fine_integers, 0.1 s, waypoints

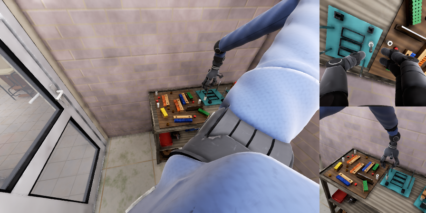R 360 -972 165, -1 1 -100, 30 95 1, 40, tips 0 -32 176, 15 31 178, -15 30 177. Base. Head -46 44. Camera 108 -69 735, 50 -51 -70, -72 -69 0
35993,-97211,16529,-4810,-30979,-128,4031,0,-3206,17636,1517,3116,17751,-1517,3035,17748,0,0,0,-8030,7761

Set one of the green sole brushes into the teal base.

43882,-90985,12529,-7998,-30277,-8,4124,0,-3250,17628,1517,3172,17746,-1517,3088,17742,5,11,-2,-7970,7741
